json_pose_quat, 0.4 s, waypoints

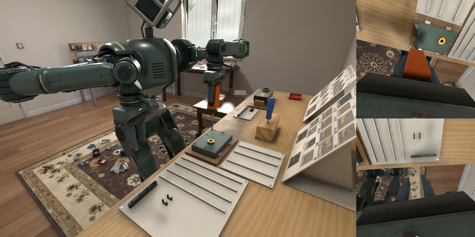R 309 -359 169, 0 0 -100, 18 -98 0, 30. L 344 50 197, -1 1 -100, 2 -100 -1, 42. Base. Camera 699 -649 454, -57 71 -42, 79 61 -3
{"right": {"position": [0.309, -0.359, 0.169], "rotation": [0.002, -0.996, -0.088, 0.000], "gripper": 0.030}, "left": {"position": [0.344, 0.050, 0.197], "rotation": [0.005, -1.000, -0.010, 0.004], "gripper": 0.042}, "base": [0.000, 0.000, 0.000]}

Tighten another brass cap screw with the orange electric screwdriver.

{"right": {"position": [0.310, -0.359, 0.170], "rotation": [-0.001, -0.997, -0.083, 0.001]}, "left": {"position": [0.344, 0.050, 0.191], "rotation": [0.007, -1.000, -0.010, 0.005], "gripper": 0.032}}
